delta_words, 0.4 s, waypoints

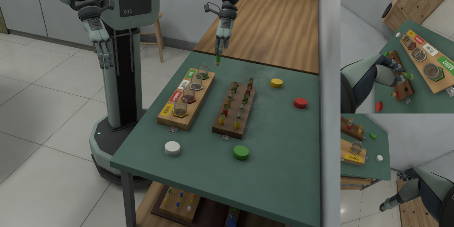R -191 436 840, 0 100 0, 48 0 -88, 81, tips 13 -10 103, 18 89 104, 3 90 105, -11 90 102. L 198 508 1056, 0 100 1, 21 -1 98, 10, tips 13 -26 105, 20 -47 106, 5 -50 106, -9 -35 51. Base. Camera 667, 2 61 79, 100 -3 0

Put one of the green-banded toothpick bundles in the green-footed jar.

R right 0 L left 54 down 4 away 20 cw 24 tipleft 1 close 10t500495499i500502500m500501499r500500500 B500500500
